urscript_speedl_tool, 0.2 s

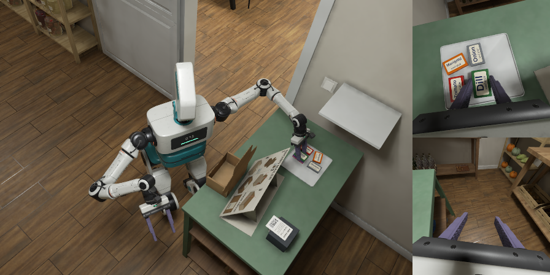R -89 1530 580, 32 71 -63, -89 0 -46, 80. L 678 1629 1114, 27 93 -26, -69 0 -72, 49. Base. Camera 1666, 6 80 60, 100 -7 0

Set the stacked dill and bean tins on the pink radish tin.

speedl(in_tool([0.000, 0.000, 0.000, 0.00, 0.00, 0.00]), a=5) # right
rq_move(95) # right
speedl(in_tool([-0.007, -0.004, 0.004, -0.02, 0.00, 0.01]), a=5) # left
rq_move(180) # left
set_base([0.000, 0.000, 0.00])
